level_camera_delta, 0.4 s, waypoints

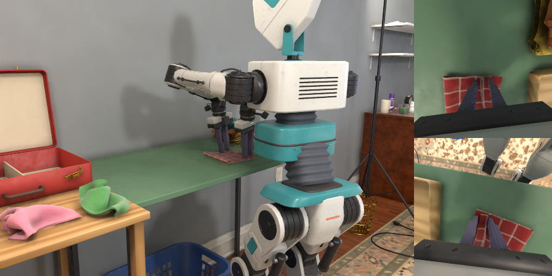R 182 401 1575, 4 99 16, -69 14 -71, 30. L 82 401 1668, 14 99 4, 69 -13 71, 30. Base. Camera 421, 0 20 98, 100 0 0

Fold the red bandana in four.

R509500509500500500500 L509500509500500500500 B500500500
